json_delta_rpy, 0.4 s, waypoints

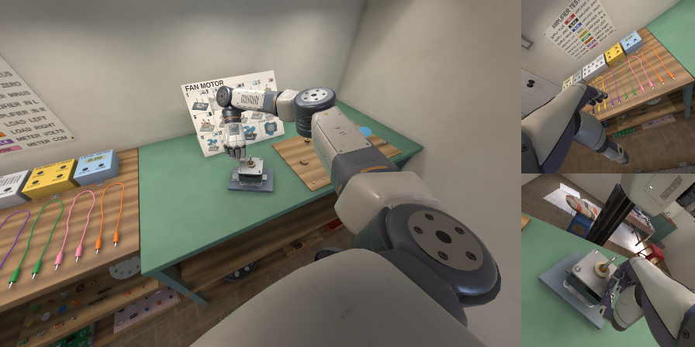R 553 -283 81, -11 0 -99, -87 48 10, 5, tips 18 33 107, 18 61 108, 6 44 74, -10 40 66, -21 39 59. L 380 400 304, 0 0 -100, -100 0 0, 96, tips 15 12 123, 21 -106 124, 4 -106 125, -13 -107 122, -28 -104 102. Base. Camera 115 -47 529, 55 -40 -73, -59 -81 0

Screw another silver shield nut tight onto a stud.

{"right": {"position": {"x": 1.0, "y": -1.2, "z": -0.2}, "rotation": {"roll": -0.3, "pitch": 0.0, "yaw": -0.1}, "grip": 0.00, "thumb": {"thumb_x": -0.7, "thumb_y": 5.1, "thumb_z": -0.1}, "index": {"index_x": 0.0, "index_y": -5.0, "index_z": 0.0}, "middle": {"middle_x": 0.0, "middle_y": 0.1, "middle_z": 0.0}, "ring": {"ring_x": 0.0, "ring_y": 0.1, "ring_z": 0.2}, "little": {"little_x": 0.2, "little_y": 0.2, "little_z": 0.1}}, "left": {"position": {"x": -0.4, "y": 0.1, "z": -0.3}}, "base": {"forward": -0.1, "left": -0.1, "turn_left": 0.0}}
